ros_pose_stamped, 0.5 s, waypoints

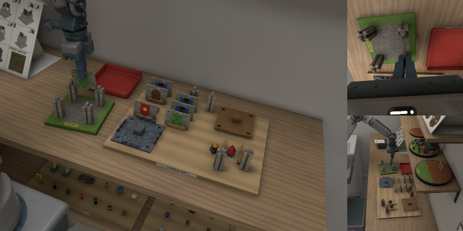R 563 87 130, 1 -8 -100, 99 16 0, 3. Camera -165 -442 685, 75 22 -63, 35 -93 9
pose: {position: {x: 0.5625, y: 0.0869, z: 0.1300}, orientation: {x: 0.648, y: 0.761, z: -0.026, w: 0.030}}
gripper: {position: 0.0031}

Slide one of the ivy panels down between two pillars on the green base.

pose: {position: {x: 0.5629, y: 0.0807, z: 0.1029}, orientation: {x: 0.648, y: 0.761, z: 0.000, w: -0.002}}
gripper: {position: 0.0002}
